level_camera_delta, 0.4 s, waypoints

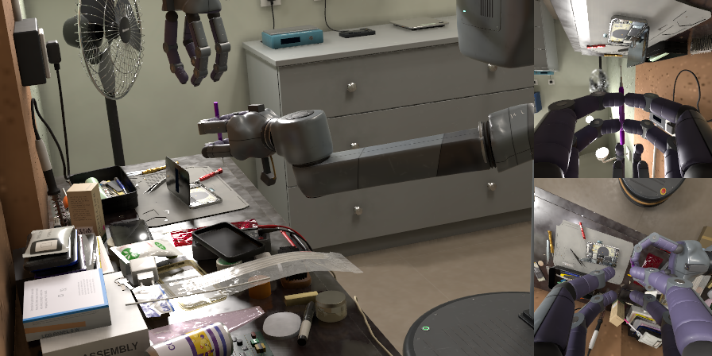R -152 291 1518, 0 100 1, 63 0 -78, 22, tips 22 -21 176, 22 21 176, -22 20 176, -22 -20 176. L -128 406 1511, -61 15 78, -79 -2 -61, 0, tips 22 9 156, 22 -7 155, -22 -12 157, -22 9 156. Camera 564, -3 32 95, 100 8 0

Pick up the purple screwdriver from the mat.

R507502480500500500501t500499500i500500500m500501500r500500500 L500500501503498499501t500498499i500502499m500505497r500496498
